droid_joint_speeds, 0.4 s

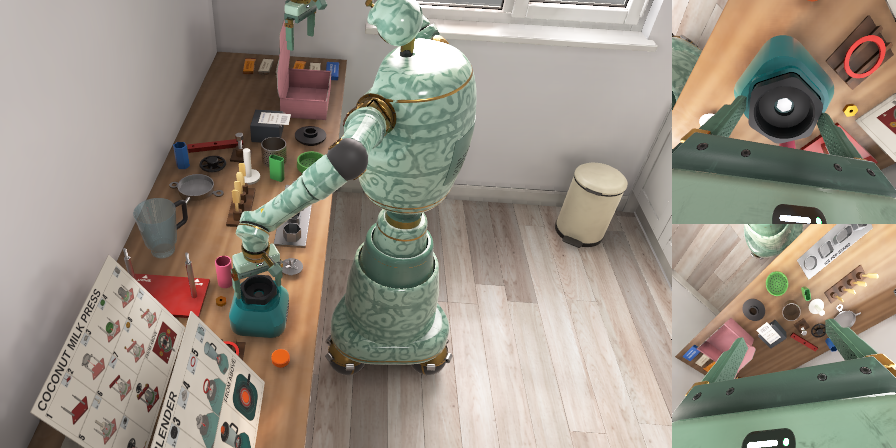R joints 139 8 -98 78 -90 121 -152, 411 1 491, 0 0 -100, 0 100 0, 110. L joints 50 119 -91 101 122 -53 -47, 151 649 119, 0 1 -100, 58 82 1, 100. Torso joints 351. Base. Camera -494 1497 1285, 34 -67 -66, -88 -48 4

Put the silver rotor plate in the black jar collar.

[0.00, 0.00, 0.00, 0.00, 0.00, 0.00, 0.00, 0.00, -0.05, 0.14, 0.14, 0.15, 0.03, -0.10, 0.09, 0.09, 0.000, 0.000, 0.000, 0.000]
